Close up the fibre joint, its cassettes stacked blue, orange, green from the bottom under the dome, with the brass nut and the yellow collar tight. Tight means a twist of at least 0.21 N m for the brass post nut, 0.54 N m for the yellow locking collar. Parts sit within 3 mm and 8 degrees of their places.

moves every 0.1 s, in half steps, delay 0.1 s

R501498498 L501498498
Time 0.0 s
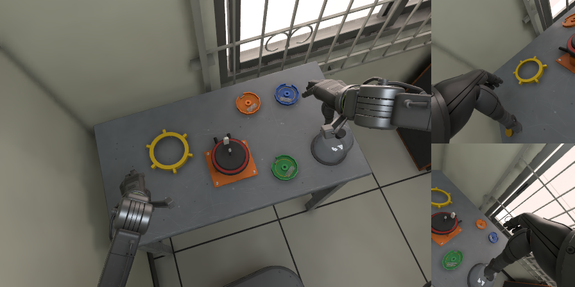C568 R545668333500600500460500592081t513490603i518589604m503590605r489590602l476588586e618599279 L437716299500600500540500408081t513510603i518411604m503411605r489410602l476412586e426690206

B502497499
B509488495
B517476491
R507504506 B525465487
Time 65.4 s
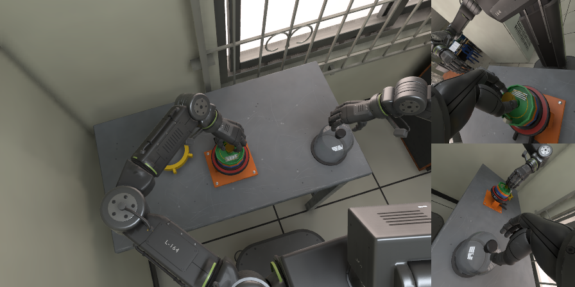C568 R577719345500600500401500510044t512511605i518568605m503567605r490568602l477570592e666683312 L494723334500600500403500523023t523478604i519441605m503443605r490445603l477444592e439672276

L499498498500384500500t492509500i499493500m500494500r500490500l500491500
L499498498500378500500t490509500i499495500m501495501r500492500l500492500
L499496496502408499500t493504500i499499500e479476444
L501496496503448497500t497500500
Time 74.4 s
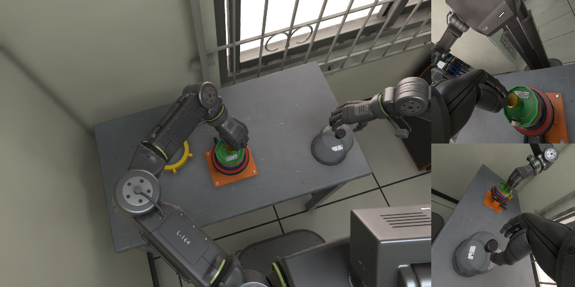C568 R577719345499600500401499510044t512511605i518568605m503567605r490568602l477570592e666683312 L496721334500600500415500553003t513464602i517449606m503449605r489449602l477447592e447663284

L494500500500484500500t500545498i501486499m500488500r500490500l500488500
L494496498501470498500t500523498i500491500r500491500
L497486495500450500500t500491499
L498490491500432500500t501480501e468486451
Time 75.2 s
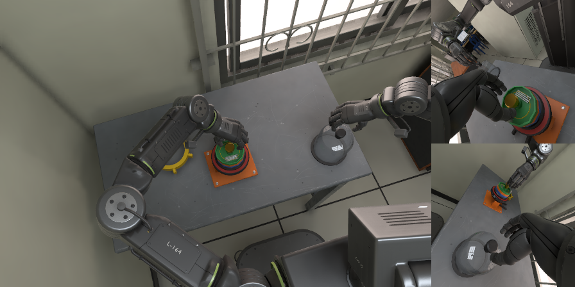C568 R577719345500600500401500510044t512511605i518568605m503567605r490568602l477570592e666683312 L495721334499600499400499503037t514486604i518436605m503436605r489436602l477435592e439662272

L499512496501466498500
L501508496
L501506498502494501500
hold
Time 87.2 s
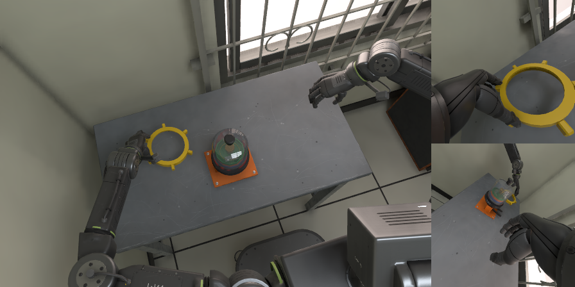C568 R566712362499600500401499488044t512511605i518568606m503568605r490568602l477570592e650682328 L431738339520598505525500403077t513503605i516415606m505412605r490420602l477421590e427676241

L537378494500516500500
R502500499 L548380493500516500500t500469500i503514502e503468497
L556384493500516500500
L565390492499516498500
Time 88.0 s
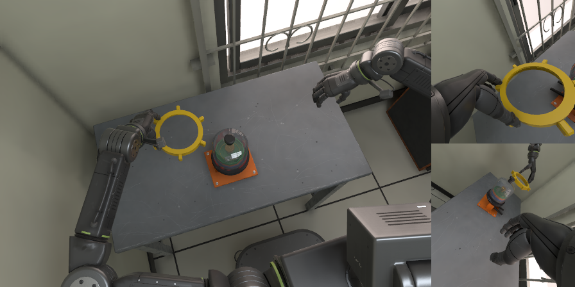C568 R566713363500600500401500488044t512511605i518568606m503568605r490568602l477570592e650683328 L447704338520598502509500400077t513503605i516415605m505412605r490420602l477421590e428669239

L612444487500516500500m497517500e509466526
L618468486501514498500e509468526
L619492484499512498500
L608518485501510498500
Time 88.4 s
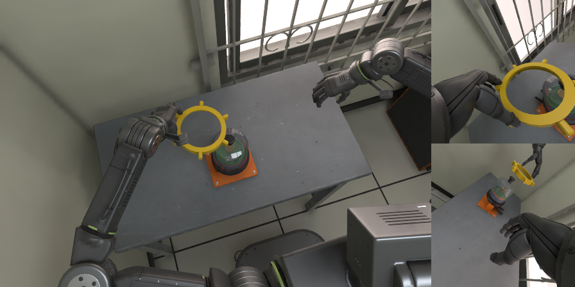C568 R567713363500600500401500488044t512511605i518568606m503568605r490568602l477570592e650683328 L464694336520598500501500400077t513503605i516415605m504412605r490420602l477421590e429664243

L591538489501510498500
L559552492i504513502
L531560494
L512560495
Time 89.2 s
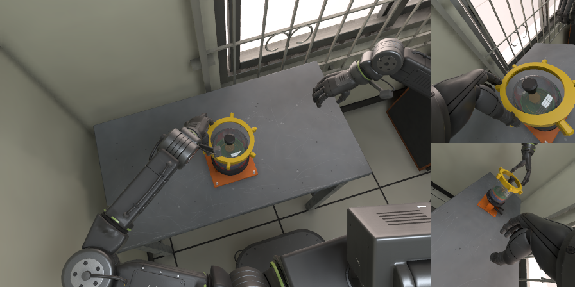C568 R566713363500600500401500488044t512511605i518568606m503568605r490568602l477570592e650683328 L480709334521598499495500400077t513503605i516415605m504412605r490420602l477421590e429666247

hold
hold
hold
hold
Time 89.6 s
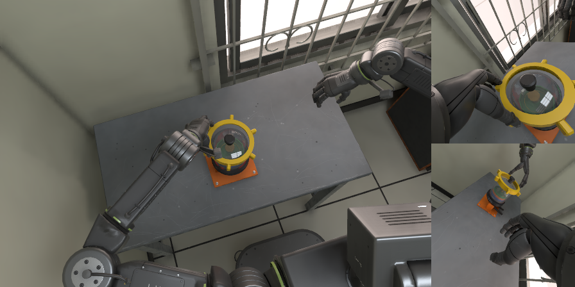C568 R567713363500600500401500488044t512511605i518568606m503568605r490568602l477570592e650683328 L480711334521598499495500400077t513503605i516415605m504412605r490420602l477421590e429667247

hold
hold
R499498498
L499498498t499470501i505513503
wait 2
R501500498
hold
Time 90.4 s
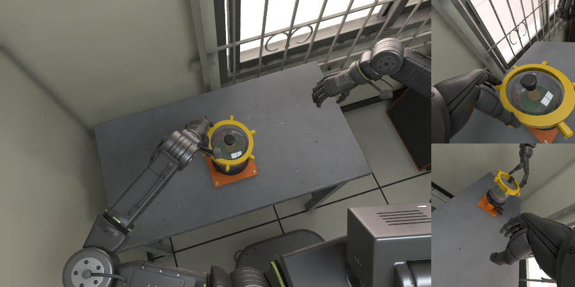C568 R566713363500600500401500488044t512511605i518568606m503568605r490568602l477570592e650683328 L480711334521598499495500400077t512503605i517415605m504412605r490420602l477421590e429667247

hold
L501506498498500491500
L499512498496498484500t501469500i505512502m496519500
L498520493495492480500
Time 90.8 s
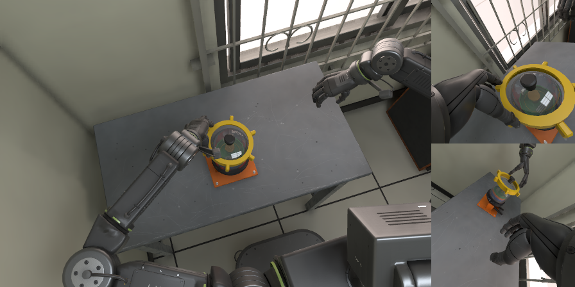C568 R566713363500600500401500488044t512511605i518568606m503568605r490568602l477570592e650683328 L480712334524597498495499400077t512503605i517415605m504412605r490420602l477421590e429667247

L497524489497482480500e496510484
L499524481498468487500
L503522474500456492500
L504520470501450498500
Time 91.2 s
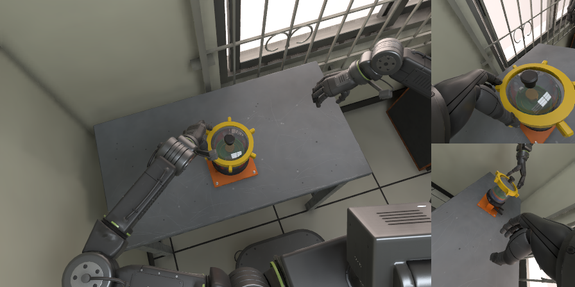C568 R566713363500600500401500488044t512511605i518568606m503568605r490568602l477570592e650683328 L480716332532595501510498400077t512503605i517414605m504412605r489420602l477421590e428669244

L506518471500448500500
L508518471500448500500t502470501m496519501
L509516476500450500500
L507510481501464498500
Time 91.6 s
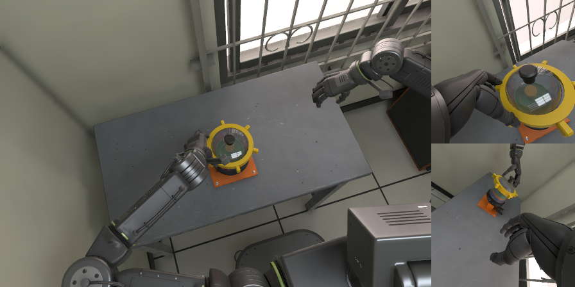C568 R566713363500600500401500488044t512511605i518568606m503568605r490568602l477570592e650683328 L481719328531595510538498407077t513503605i517415605m503412606r489420602l477421590e428670243

hold
hold
hold
hold
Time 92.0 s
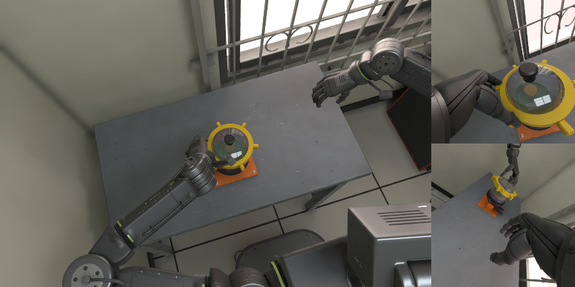C568 R566713363500600500401500488044t512511605i518568606m503568605r490568602l477570592e650683328 L482720327530594513546498411077t513503605i517415605m503412606r489420602l477421590e428670244

hold
L501512498501500504500
L501526498500500508500
L501542496
L501554496t499469500i505512502e500510515
L501560498
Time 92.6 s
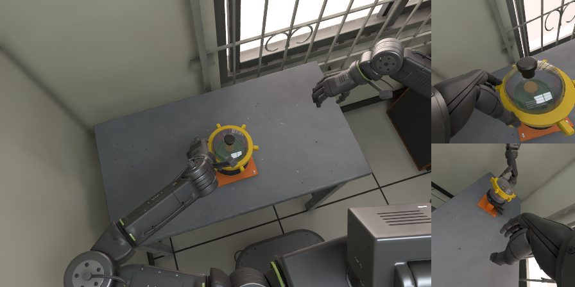C568 R566713363500600500401500488044t512511605i518568606m503568605r490568602l477570592e650683328 L481723327527595513546499411077t513503605i517415605m503412606r489420602l477421590e428671245

L501558498
L501548498
L501538496
L501528498
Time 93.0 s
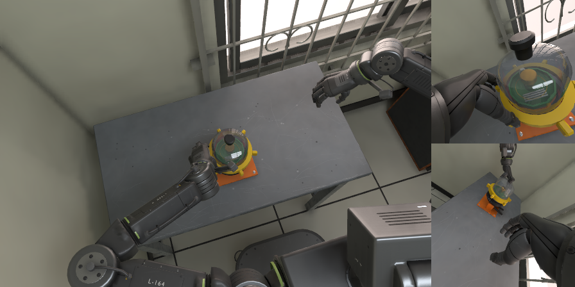C568 R566713363500600500401500488044t512511605i518568606m503568605r490568602l477570592e650683328 L481733327527595513546499411077t512503605i517414605m503412606r489420602l477421590e428674247

L500522500500504500500
L498514508500518500500
L493506517500536500500
L491504531500566500500
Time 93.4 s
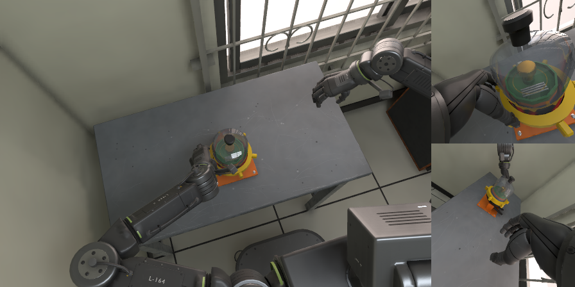C568 R566713363500600500401500488044t512511605i518568606m503568605r490568602l477570592e650683328 L481737327527596511541499409077t512503605i517414605m503412606r489420602l477421590e428675247

L492504543498590499500t501470501
L497502553500604500500e509482540
Re498496499 L502502559502608499500e513502562
L512502560502610499500m497521500e521526587
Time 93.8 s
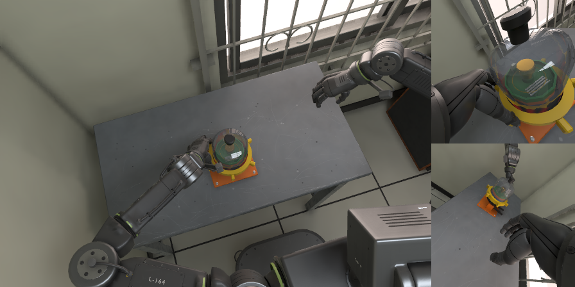C568 R566713363500600500401500488044t512511605i518568606m503568605r490568602l477570592e650683328 L480737332529596498502497400078t514502606i516413604m503411605r489420602l477421590e429673249

L523502559502616499500
L536500556501622496500
L546500551502624494500t497470501m497519501
L555500541500626494500e578532641
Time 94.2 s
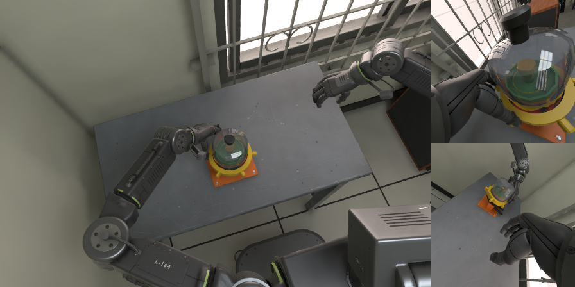C568 R566713363500600500401500488044t512511605i518568606m503568605r490568602l477570592e650682328 L483737342520596480436497423078t515503605i517414605m503412605r489420602l477421590e435679269

L561502532499624496500e596520642
L558500521499612498500t496470501e599514626
L554502509500594500500e591494603
Re499496502 L537502502500566500500e571478571
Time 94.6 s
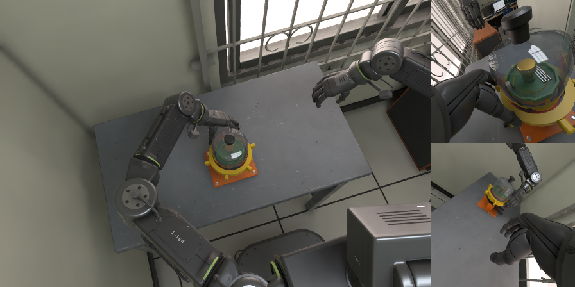C568 R566713363500600500401500488044t512511605i518568606m503568605r490568602l477570592e650682328 L491737347505595471402499478078t514504605i517414605m503412606r489420602l477421590e449682289

R499498498 L521500500500538500500t496469500
hold
hold
hold
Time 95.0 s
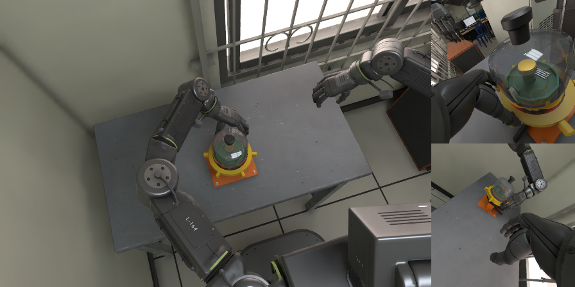C568 R566713363500600500401500488044t512511605i518568606m503568605r490568602l477570592e650682328 L494737348499595470400499500077t513503605i517415605m503412606r489420602l477421590e454679294

hold
Lt497479502i503508502m499514501
Lt499494501i501502501m499504501
L501498498t500501500i500499500m500499500r500499500
L501494498t500501500i500499500m499498499r500498500
L501476498t500501500i500498500m499498499r500497500l500498499e507474504
L498458499500494500500t499501499i501498499m499498498r500497500l500497499e504460501
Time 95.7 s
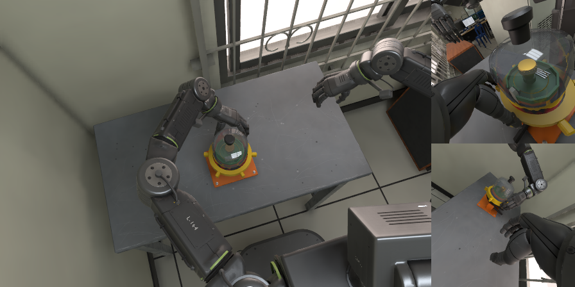C568 R566713363500600500401500488044t512511605i518568606m503568605r490568602l477570592e650682328 L494737348498595470400499501081t514506605i517413605m504410606r489419602l477421590e454678294

L488456513500466506500t499506497i501493497m499494496r500492500l500493496e493450488
L472468525501434511500t499505498i500498499m500498498l500493497e476460474
L454484528500408515500t498502499i500498499m500500501r500494500l500493496e457472454
L441494518497398516500t500499501i500503501m500502502r500504500l500497499e443486438
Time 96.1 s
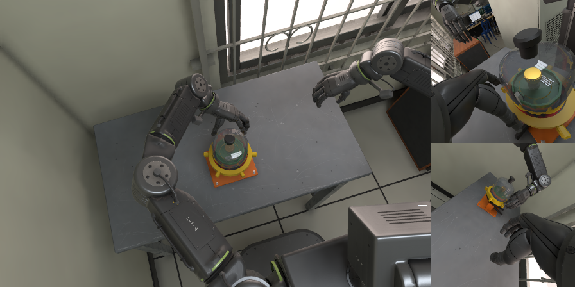C568 R566713363500600500401500488044t512511605i518568606m503568605r490568602l477570592e650682328 L492731351501595470402495480081t513510603i517412604m503406602r489411602l477415587e451670290

L429500500496392515500t500497501i501505500m500507502l500501500e437480423
L425504485494392515500t501495501i501506500m500512501r500507500l500504502e438476413
L425510464492392512500t500490501i500509500m500512501r500510500l500508504e441472408
L430518447490392512500t500491501i500505500m500511501r500507500e443486402
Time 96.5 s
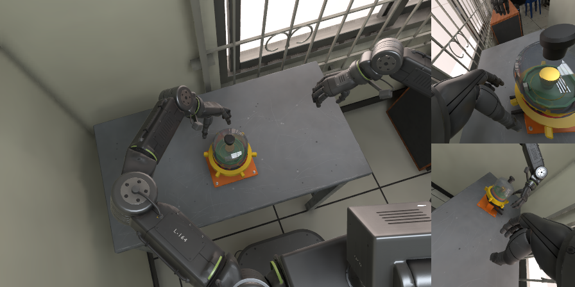C568 R566713363500600500401500488044t512511605i518568606m503568605r490568602l477570592e650682328 L483731352509595470426486434079t513507604i518418606m503413605r489416602l477416588e443668281

L439524428487392509500t500494500i500505500m500505500r500505500l500505502e445502397
L452530415486394506500t500496500i500504500m500505500r500504500l500504501e448522393
L468534403486394504500t500496500m500505500e454532393
L483534406486400504500t500498500i500501500m500501500e465538411
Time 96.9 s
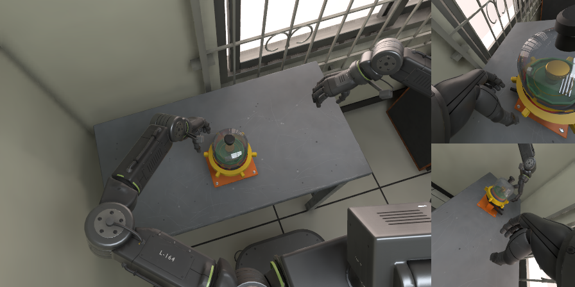C568 R566713363500600500401500488044t512511605i518568606m503568605r490568602l477570592e650682328 L472736340522594473484476404061t513498605i518426605m503424605r489425602l478426592e432668260

L511526449489436503500t500487500i500506500m500503500
L532514503491484502500t500499500i500501500m500501500
L537508552492536500500t500487500i500507500m500505500
L533504580492574500500t500504500i500497500m500501500
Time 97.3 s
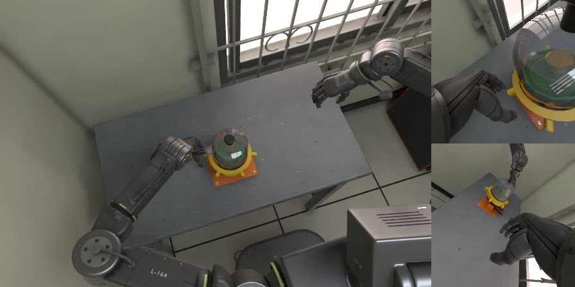C568 R566713363500600500401500488044t512511605i518568606m503568605r490568602l477570592e650682328 L473740333528593476515471405051t513491605i518429606m503427605r489426602l478428592e431671259

L535502589492596500500
L546500586494604500500i500496500m500498500
L563500578494606500500t500503499
L578502568493608502500e598522630
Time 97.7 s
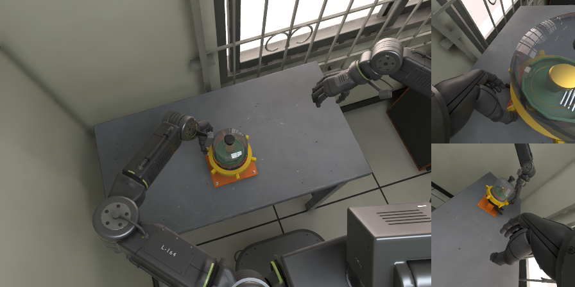C568 R566713363500600500401500488044t512511605i518568606m503568605r490568602l477570592e650682328 L477740345514591461474466410055t513495605i518427606m503428605r489426602l478428592e438673274

L593502552494608505500e606518622
L602502536496608505500t500498500e611510607
L608502515498608508500t500496500e608496587
L610502494498608508500e607480575
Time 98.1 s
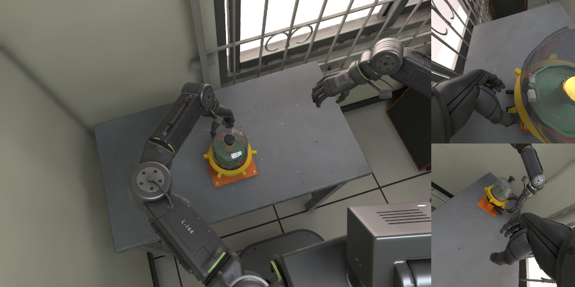C568 R566713363500600500401500488044t512511605i518568606m503568605r490568602l477570592e650681328 L490741354488589457428462442059t513498604i518427606m503427605r489426602l478427592e453676293

L607500475500608508500t500495501e596466557
L603502455502608509500e583460543
L592502435504606509500t500495501e559464525
L580502419504606507500t500495500e540466514
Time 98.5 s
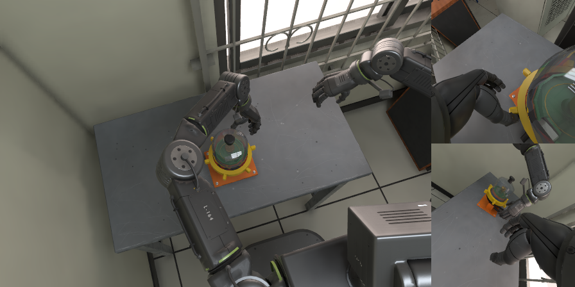C568 R566713363500600500401500488044t512511605i518568606m503568605r490568602l477570592e650681328 L507741353461588472410458493057t512497604i518427606m503427605r489426602l478427592e469672303

L564502402505606506500t500495500e518470503
L546502391505608506500t500495500e504468495
L522502381507608504500e489462487
L506502385506600502500t501496500e486462483
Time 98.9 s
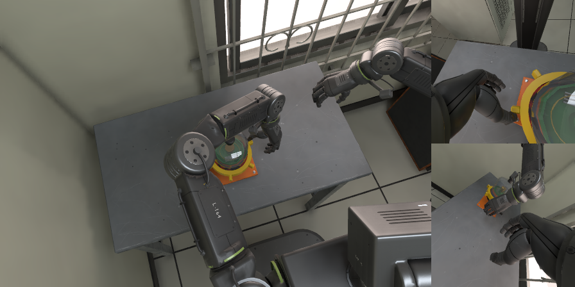C568 R566713363500600500401500488044t512511605i518568606m503568605r490568602l477570592e650682328 L519742338450586507427453549055t512494605i518427606m503427605r489426602l478427592e473664304

L519500426502562501500e504474495
L539498482500514500500
L535498558496456499500t501498500
L510498615492412498500t501501500
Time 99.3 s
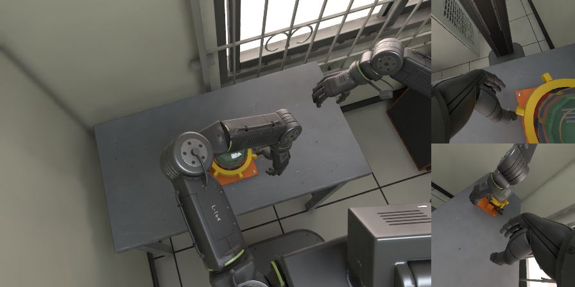C568 R566713363500600500401500488044t512511605i518568606m503568605r490568602l477570592e650682328 L523742328454585524445451568052t513491605i518427606m503427605r489426602l478427592e476662304

L469498645492384493500t500503500e525552522
L430496648494372492500e510552515
L394494630496368493500e485546502
L368494603498368491500e461536491
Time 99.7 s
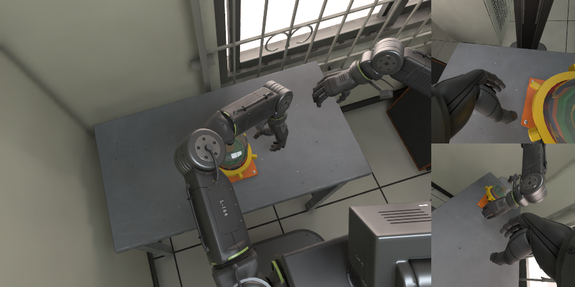C568 R566713363500600500401500488044t512511605i518568606m503568605r490568602l477570592e650682328 L518742350452587489414456526054t513493605i518427606m503427605r489426602l477426592e478670307

L347496568501368490500t500501500
L336496536505368491500
L333496495505368491500
L338494462507368492500
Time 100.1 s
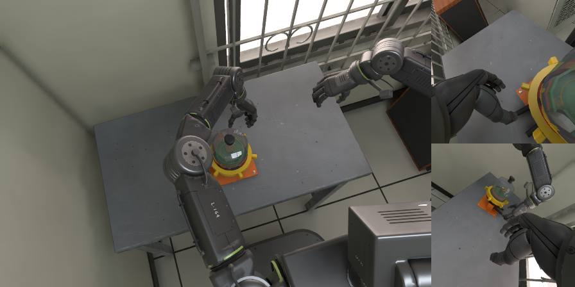C568 R566713363500600500401500488044t512511605i518568606m503568605r490568602l477570592e650682328 L496741360476589461417460462055t513494605i518427606m503427605r489426602l477426592e463672300

L358494424509368492500e349472361
L380494397510368495500e355478331
L414494371511368497500e369498310
L450494369511378497500e399512317
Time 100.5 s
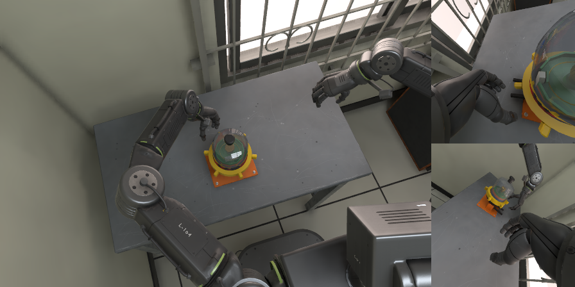C568 R566713363500600500401500488044t512511605i518568606m503568605r490568602l477570592e650682328 L474741349509591460464465413055t513494605i518427606m503427605r489426602l477426592e439668275

L499494416507422496500e446514391
L537494481503476497500
L550498542496536499500
L551502577491578502500
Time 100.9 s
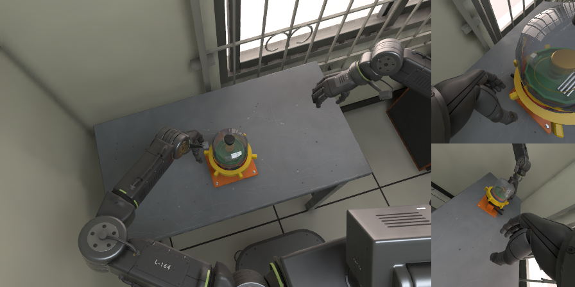C568 R566713362500600500401500488044t512511605i518568606m503568605r490568602l477570592e650682328 L472740336525592471502470405055t513494605i518427606m503427605r489426602l477426592e432670261

L557504585491602502500
L570502581491612502500
L589502565493614502500e603528634
L602502550494614505500t500497500e614520624
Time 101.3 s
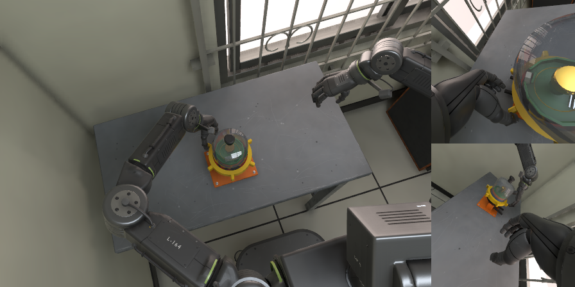C568 R566713363500600500401500488044t512511605i518568606m503568605r490568602l477570592e650682328 L481741350503590457452464420057t513497604i518427606m503427605r489426602l477426592e446675285

L612502530496614505500e615512606
L616502509498614508500t500496500e614498589
L617502484500614508500t500496500e605480570
L611502461502614509500t500495500e593462552
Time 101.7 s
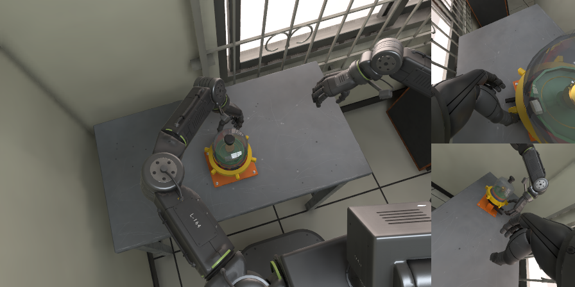C568 R566713363500600500401500488044t512511605i518568606m503568605r490568602l477570592e650682328 L496741355477589460418461458057t512496604i518427606m503427605r489426602l477426592e459676298

L601502438502614509500e575454534
L588502419504614509500e555456520
L571502400504614507500e529460506
L553502388507614506500t501496501e511462497
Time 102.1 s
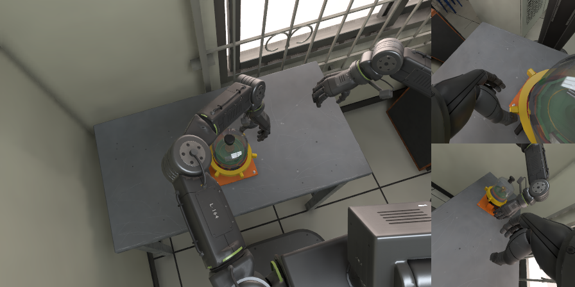C568 R566713363500600500401500488044t512511605i518568606m503568605r490568602l477570592e650682328 L512742348454587484411456515056t512495604i518427606m503427605r489426602l477426592e472669304

L527502377507614504500e489464487
L506502379508608502500e476468481
L496500407504578501500
L493500446t501497500
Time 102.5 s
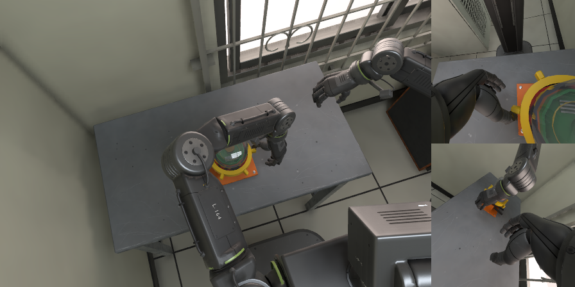C568 R567713363500600500401500488044t512511605i518568606m503568605r490568602l477570592e650682328 L519742330453585523443451566054t512494605i518427606m503427605r489426602l477426592e471661302

hold
hold
Lt501498500
Lt501499500
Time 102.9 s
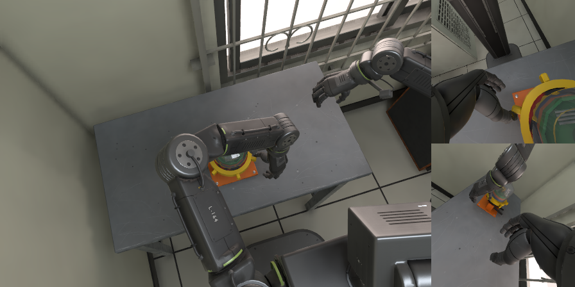C568 R566713363500600500401500488044t512511605i518568606m503568605r490568602l477570592e650682328 L518743326456585528452451573054t512493605i518427606m503427605r489426602l477426592e470661302

L513498504500494500500
L537500515500484500500t502499499
L544498550498460499500
L527498600494424498500t500501500e548534528
